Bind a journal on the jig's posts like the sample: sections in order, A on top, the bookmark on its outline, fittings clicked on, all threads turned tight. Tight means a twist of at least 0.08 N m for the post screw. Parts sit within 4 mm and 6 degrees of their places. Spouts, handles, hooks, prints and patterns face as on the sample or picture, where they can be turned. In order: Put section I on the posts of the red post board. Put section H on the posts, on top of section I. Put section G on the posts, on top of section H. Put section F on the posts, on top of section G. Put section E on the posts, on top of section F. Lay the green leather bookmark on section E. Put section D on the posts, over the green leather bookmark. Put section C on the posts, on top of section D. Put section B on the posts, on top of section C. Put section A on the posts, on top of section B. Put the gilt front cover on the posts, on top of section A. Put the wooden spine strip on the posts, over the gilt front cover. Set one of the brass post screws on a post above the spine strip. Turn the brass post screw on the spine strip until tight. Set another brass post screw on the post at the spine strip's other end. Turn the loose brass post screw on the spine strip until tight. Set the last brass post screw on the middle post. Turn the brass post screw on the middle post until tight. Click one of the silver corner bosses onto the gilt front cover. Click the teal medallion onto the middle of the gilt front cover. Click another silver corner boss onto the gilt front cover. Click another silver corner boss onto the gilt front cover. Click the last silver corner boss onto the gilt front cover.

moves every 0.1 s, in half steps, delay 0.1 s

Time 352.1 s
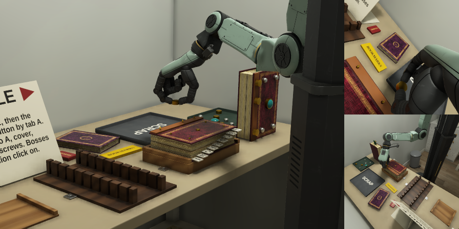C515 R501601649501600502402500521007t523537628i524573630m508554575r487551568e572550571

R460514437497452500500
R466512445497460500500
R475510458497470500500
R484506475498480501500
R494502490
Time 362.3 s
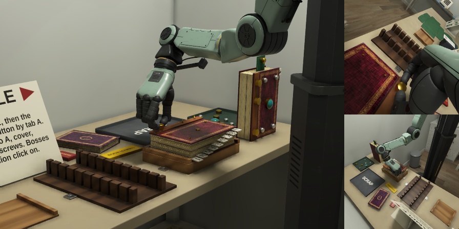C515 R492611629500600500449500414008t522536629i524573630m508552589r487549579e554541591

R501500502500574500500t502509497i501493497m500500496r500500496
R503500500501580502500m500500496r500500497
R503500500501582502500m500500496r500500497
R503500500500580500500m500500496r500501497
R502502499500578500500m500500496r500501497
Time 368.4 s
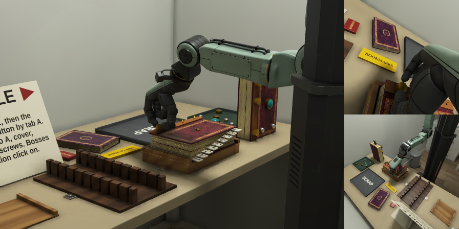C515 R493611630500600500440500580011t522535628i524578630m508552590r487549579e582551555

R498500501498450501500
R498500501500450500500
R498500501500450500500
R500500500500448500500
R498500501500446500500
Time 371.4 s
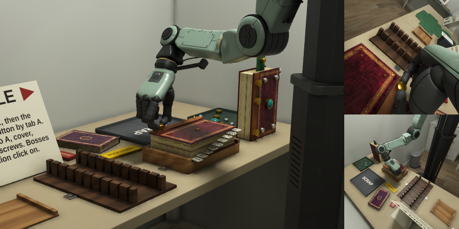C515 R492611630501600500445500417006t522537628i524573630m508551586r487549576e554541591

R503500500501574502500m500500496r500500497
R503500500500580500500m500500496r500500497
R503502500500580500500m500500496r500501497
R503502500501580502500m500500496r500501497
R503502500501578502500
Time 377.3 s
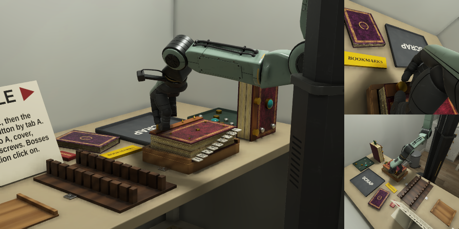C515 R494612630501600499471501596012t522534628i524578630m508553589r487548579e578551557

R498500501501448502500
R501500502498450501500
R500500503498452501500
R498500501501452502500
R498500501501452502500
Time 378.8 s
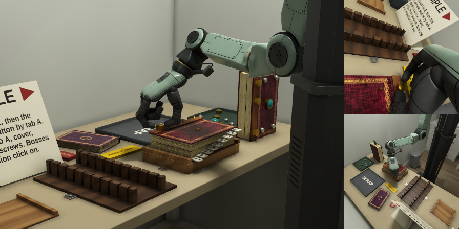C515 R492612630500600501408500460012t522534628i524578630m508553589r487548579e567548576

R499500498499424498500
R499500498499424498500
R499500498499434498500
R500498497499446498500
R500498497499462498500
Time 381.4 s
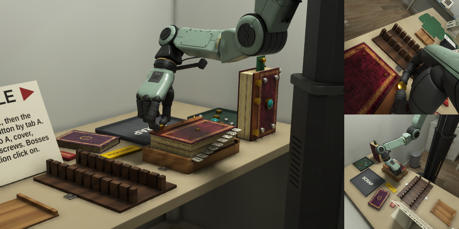C515 R492612630500600500450500414006t522538628i525573630m508553579r487549571e554541591

R501500502500572500500
R503500500500580500500m500501498r500501498
R503502500501580502500
R503502500501580502500
R503500500501578502500
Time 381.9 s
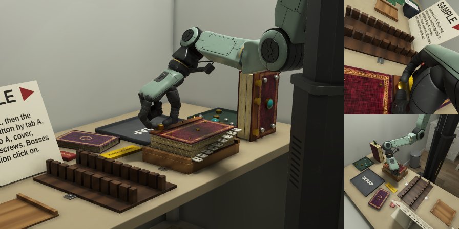C515 R492612630501600500407501463006t522538628i525573630m508554576r487551568e567548576

R503500500501572502500
R503500500501564502500
R503502500503560500500
R502502499502556499500
R502500499500552500500
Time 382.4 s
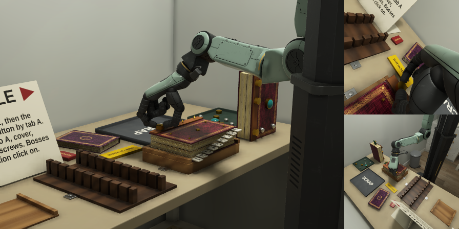C515 R493611630500600499404500529006t522538628i525573630m508554576r487551568e577551560

R502502499501550502500
R502502499503550500500
R502500499502548499500
R500500500500548500500
R500500500500548500500
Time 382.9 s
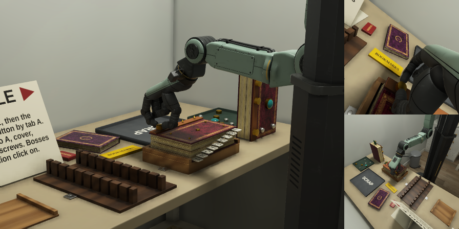C515 R493611630500600500428500570006t522538628i525573630m508554576r487551568e582551555

R502500499500550500500
R502502499500550500500
R502502499500552500500
R500500497500556500500
R500502497500560500500
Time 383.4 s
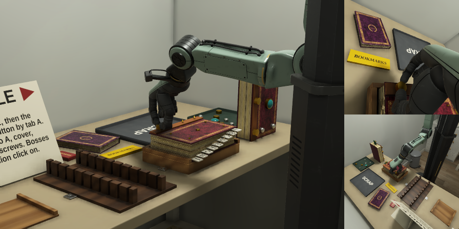C515 R494612630500600500469500595006t522538628i525573630m508554576r487551568e580551556

R500502497500566500500
R500500497499574498500
R499500498499578498500
R499502498499580498500
R499502498499580498500
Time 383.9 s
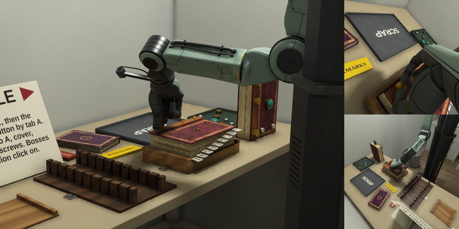C515 R494612629499600500534500594006t522538628i525573630m508554576r487551568e566550563

R499500498499580498500t503507498i500492496r500501499
R499500498499574498500
R499502498497560500500
R499502498497542500500
R500500500497528500500
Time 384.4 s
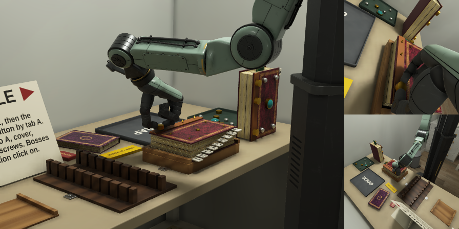C515 R494612629499600501588500547007t523538628i524573630m508554576r487552567e545543573

R500500500499516498500
hold
hold
R500502500498500501500t501506498i501494497
Rt500502499i500498499
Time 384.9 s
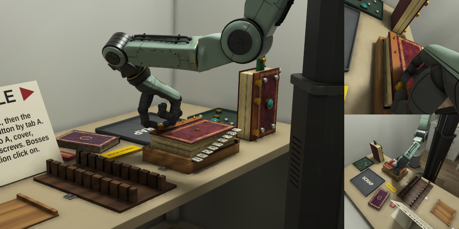C515 R494611628500600500592500538007t523537628i524572630m508554576r487552567e543542575

Rt500499500i500501500
hold
Rt500499500
R500500500t500499500i500501500
Rt500497500i499502499
Rt500497500
Ri500502500
R498500501500496500500t500500501i500502500m500499505r500498505
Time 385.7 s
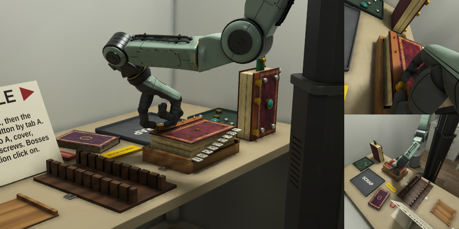C515 R494612628500600500593500538013t523533628i524576630m508554576r487552567e543542575

R500500500500490500500t500501501i500502501m500500507r500498506
R503500500500480500500m500500507r500500508
R501500502500466500500m500500507r500499507
R501500502501448502500m500499506r500499506
R501500502501432502500m500499505r500498504
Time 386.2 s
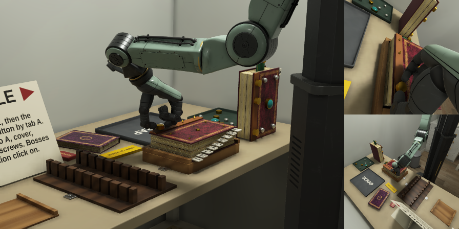C515 R494612629500600499585500552013t523534629i524578631m508553584r487550575e546544572

R503500500501424502500
R504500502501424502500
R503500503501424502500
R500500503501424502500
R500500503501426502500
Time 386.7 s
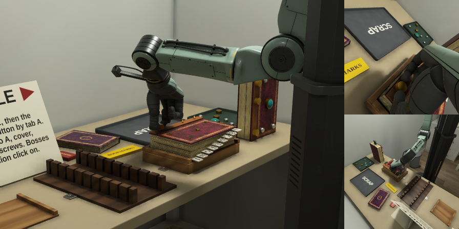C515 R494612629500600499525501597012t523534629i524578631m508552589r487548579e570550561

R500500503501430502500
R498500501501436502500
R500500500501440502500
R500500503500444503500
R500500503500448503500
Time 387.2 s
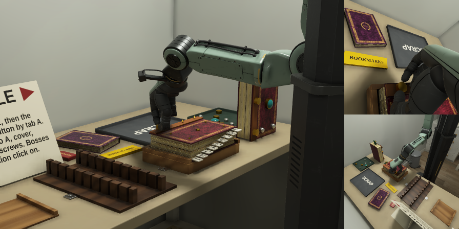C515 R494612630501600500468500595012t523534629i524578631m508552589r487548579e580551557

R498500501501450502500
R498500501500450500500
R498500501498452501500
R498500501498452501500
R498500501500452500500
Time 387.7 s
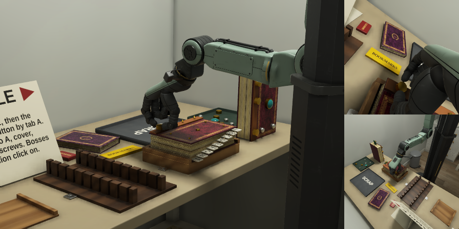C515 R493612630500600500428501569012t523534629i524578631m508552589r487548579e582551555

R498500501500452500500
R500500500500450500500
R498500501500446500500
R500502500500442500500
R498500501500438500500
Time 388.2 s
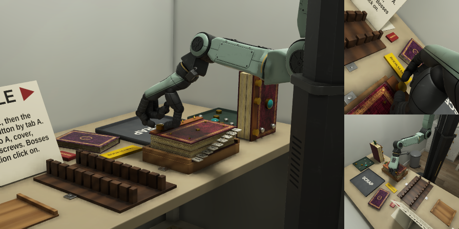C515 R493612630500600500404500528012t523534629i524578631m508552589r487548579e577551560

R497500500500432500500
R497500500499426498500
R499500498499424498500
R499500498499424498500
R499500498499424498500
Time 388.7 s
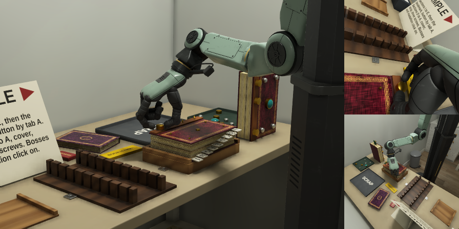C515 R492612630500600501407500463012t523534629i524578631m508552589r487548579e567548575

R499498498499422498500
R499500498499430498500
R499500498500444497500
R502500499500460497500
R502498499499474498500
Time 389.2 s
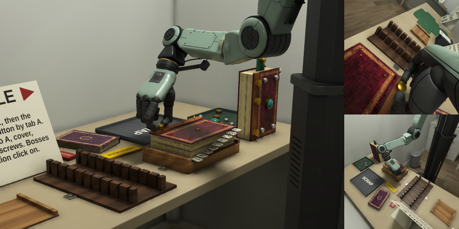C515 R492612630499600500450500413012t523534629i524578631m508552589r487548579e554541591

R502498499499486498500
R500500500
hold
R500500500500500500500
hold
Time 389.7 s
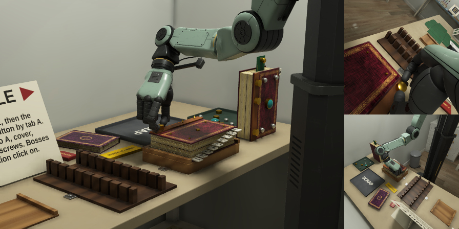C515 R492612629500600500462500408012t523534629i524578631m508552589r487548579e551539593

Ri500499500
Rt499504500i500496500
Rt499505500i500495500
Ri500495500
R500500500500502500500t500498499i501495500
R500500500500508500500t500500498i500498498
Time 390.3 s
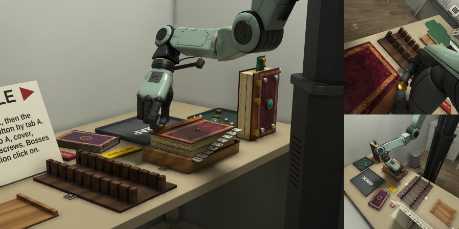C515 R492612629500600500461500408008t522537630i524574631m508552589r487548579e551539593

R500500500500514500500t501504497i501495497m500500497r500501497
R501500502500524500500t501509497i501493496m500500496r500500496
R501500502500538500500
R501500502501554502500t501508497i501492496m500500496r500500497
R501500502501568502500t501508497m500500496r500500497
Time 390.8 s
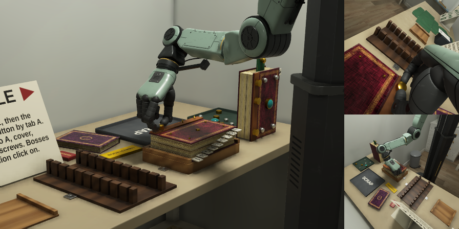C515 R492612630500600500440500420006t522537628i524573630m508552585r487548576e555542590

R501500502500578500500m500500496r500500497
R501500502500580500500m500500496r500501497
R503500500501580502500m500500496r500501497
R503500500501580502500
R503500500501574502500m500501497r500501497
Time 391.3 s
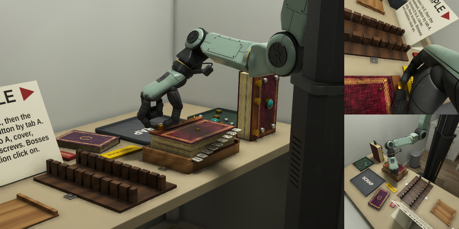C515 R493612630501600500402500482006t522538628i524573630m508552579r487549571e569549573

R503500500501566502500
R502502499503560500500
R502502499502556499500m500501499r500502499
R502500499500552500500
R502500499501552502500
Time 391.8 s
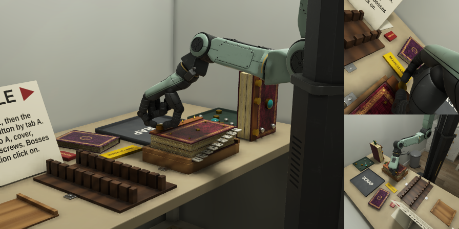C515 R493612630500600499411501545007t522538628i524573630m508554576r487552568e579551557

R502500499503550500500
R502500499502548499500
R502502499502548499500
R502500499500548500500
R502500499500548500500
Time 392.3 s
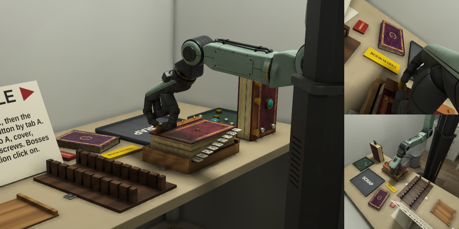C515 R494612630500600500441500581007t522538628i524573630m508554576r487552568e582551555

R502500499500550500500
R502500499500552500500
R502502499500556500500
R500502497500560500500
R500500497500564500500
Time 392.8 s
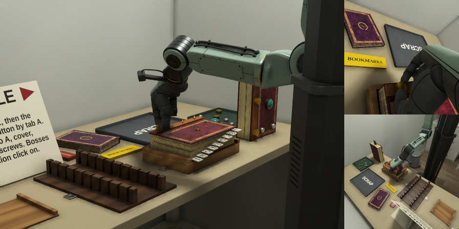C515 R494612630499600500483500599007t522538628i524573630m508554576r487552568e579551557

R500500497499572498500
R500502497499578498500
R499502498499580498500
R499500498499580498500
R499500498499580498500
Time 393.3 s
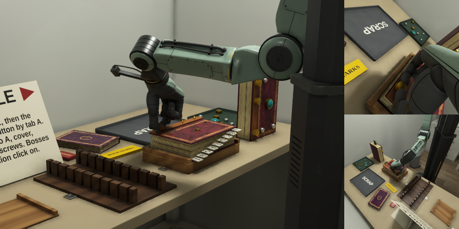C515 R494612629499600500558500581007t522538628i524573630m508554576r487552568e558548566

R499500498499574498500
R499500498499562498500
R499500498497546500500
R500500500497530500500
R500500500499518498500
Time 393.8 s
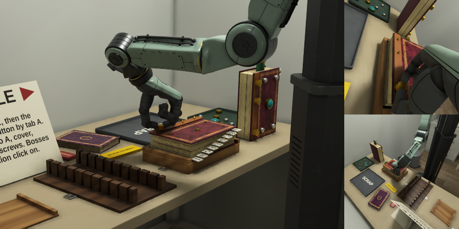C515 R494612629499600500590500543007t522538628i524573630m508554576r487552568e545543573

hold
R500500500500502500500
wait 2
Rt501504499i501495498
Rt500501500i500499500
Rt500499500i500501500
hold
Rt500499499i500501499
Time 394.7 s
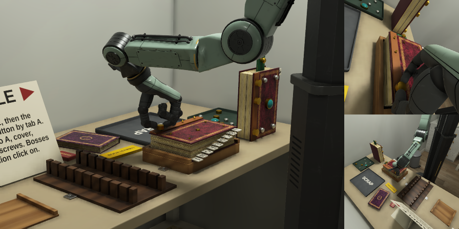C515 R494612628500600500592500538009t522536628i524574630m508554576r487552568e543542575

Rt500499500
Rt500497500i500502500
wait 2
R500500500500496500500t500501500i499502500m500499506r500498505
R500500500500488500500m500498509r500497508
R501500502500476500500m500498509r500497508
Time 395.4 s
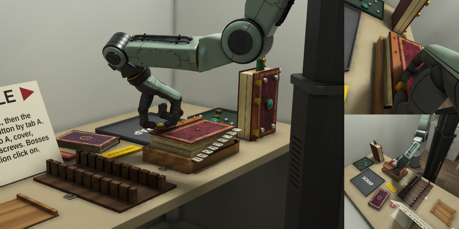C515 R494612629500600500592500539013t522534628i524577630m508554577r487552569e543542574

R501500502500460500500m500500507r500499506
R503502500500442500500t500500501m500500505r500499504
R503500500500428500500r500500503
R501500502501424502500
R501500502501424502500
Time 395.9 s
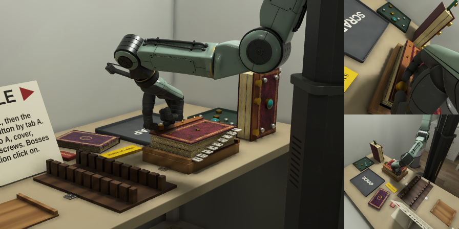C515 R494612629501600499566500575012t522535629i523578630m508552589r487548579e555547568

R501500502501424502500
R500500503501424502500
R500500503501428502500
R501500502500432503500
R501500502500436503500m499500501
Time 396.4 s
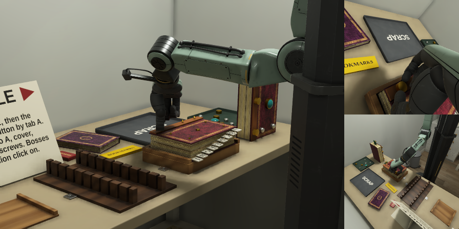C515 R494612630501600500500500600011t522535629i523578630m508552589r487549579e574551559

R500500503501440502500
R500500503501444502500
R498500501498450501500
R498502501498452501500
R498500501501452502500
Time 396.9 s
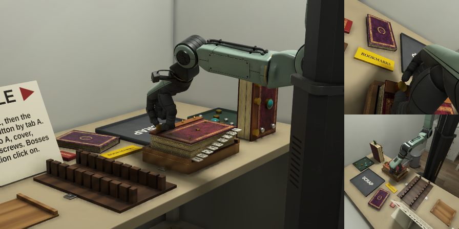C515 R494612630501600500447501585011t522535629i523578630m507552590r487549579e582551555

R498500501501452502500
R498500501500452500500
R498500501500452500500
R498500501500450500500
R500500500500448500500
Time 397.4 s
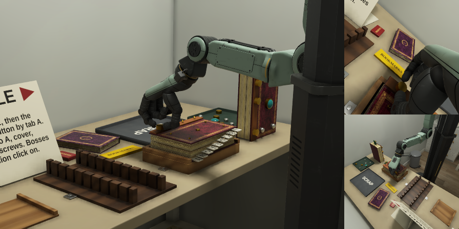C515 R493612630500600500412500548012t522535629i523578630m507552590r487549579e580551557

R498500501498446501500
R498500501497440500500
R498500501499434498500
R497500500500430500500
R497500500500426500500
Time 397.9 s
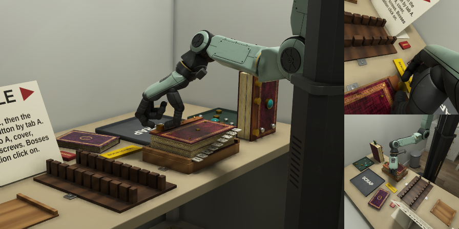C515 R493612630500600500400500500012t522535629i523578630m507552590r487549579e573550566

R499500498499424498500
R499500498500424497500
R499500498500424497500
R499500498499424498500
R499500498499434498500
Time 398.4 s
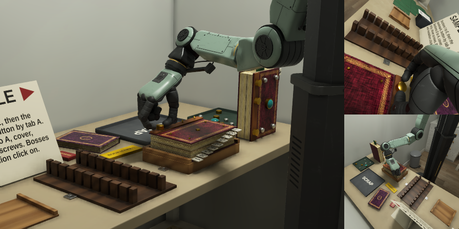C515 R492612630499600501425500434012t522535629i523578630m507552590r487549579e561545584

R500500497500448497500
R502500499500464497500
R502498499499478498500
R500498500499488498500
hold
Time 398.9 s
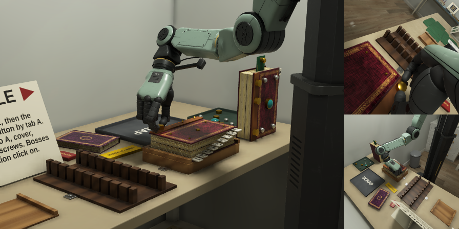C515 R492612629499600500461500408012t522535629i523578630m507552590r487549579e551539593

R500500500
hold
Rt500501500i500499501
Rt500505500i500496501
R500500500500502500500i500495500
Rt501499500i501494500
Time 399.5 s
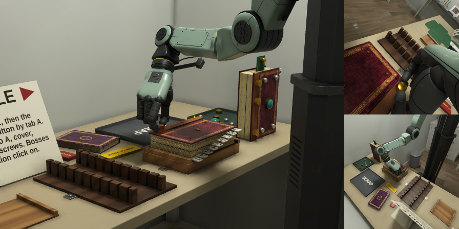C515 R492612629500600500462500407009t522536629i523576631m507552590r487549579e551539593

R500500500500504500500i501494499
R499500498500510500500t501501498i501497498m500501499
R500500500500518500500t501506497i501495497m501500497r500500497
R501500502500528500500t501510496i501494496m501500496
R501500502500540500500m500500496r500500496
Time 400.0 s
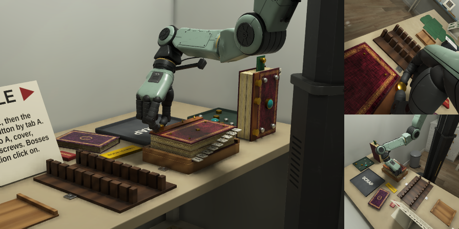C515 R492612629500600500449500414007t522537628i524572630m508552587r487549577e554541591

R501500502501558502500t501509497i501492497m500500496r500500497
R503500500501574502500m500500496r500500497
R503500500500580500500m500500496r500500497
R503502500500580500500m500500496r500501497
R503502500501580502500
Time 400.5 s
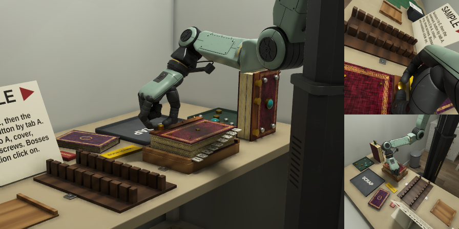C515 R492612630501600500410500457006t522537628i524572630m508552581r487549573e565547579

R503502500501578502500m500500496r500501497
R503500500503572500500
R503500500503564500500m500501497r500501497
R503502500501560502500
R502502499500556500500
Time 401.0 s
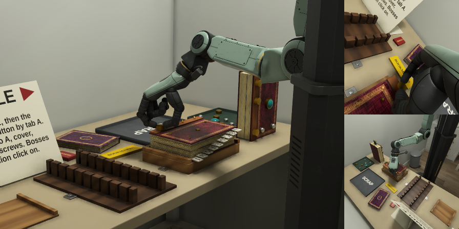C515 R493612630500600500403500524006t522538628i524572631m508553576r487550569e576551562

R503502497502552499500m500501500r500501499
R502502499502550499500
R502502499502548499500
R502502499503548500500
R502502499501548502500
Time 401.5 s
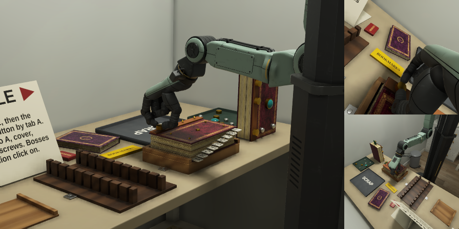C515 R493612630500600500429500571007t522538628i524572631m508554576r487552567e582551555

R502502499500548500500
R502502499500548500500
R500502497500550500500
R500502497499554498500
R500502497499558498500
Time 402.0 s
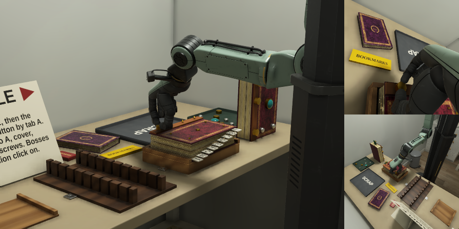C515 R494612630500600500465500594007t522538628i524573631m508554576r487552567e581551556

R500502497502560499500
R500502497502566499500
R500502497499574498500
R500502497499578498500
R499502496499580498500
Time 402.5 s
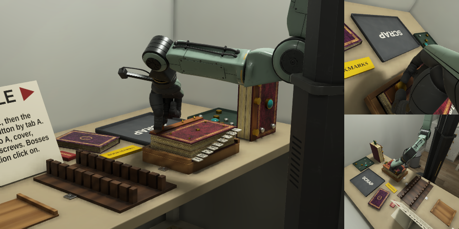C515 R494612629499600500528500596007t522538628i524572631m508554576r487552567e570550561

R499502496499582498500
R497502497496582498500
R497502497496572498500
R499502498499556498500
R499502498499540498500
